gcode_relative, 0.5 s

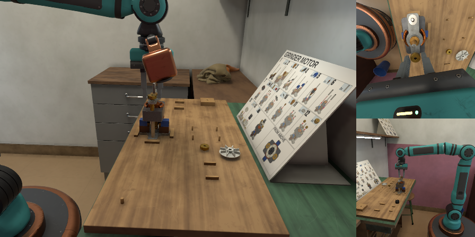R 575 142 162, -1 0 -100, 93 36 -1, 30. Camera 807 -484 357, -22 90 -38, 97 25 2

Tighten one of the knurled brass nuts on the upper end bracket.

G91 G1 X-0.4 Y0.3 Z0.2 A0.1 B-0.2 C58.1 S29.9
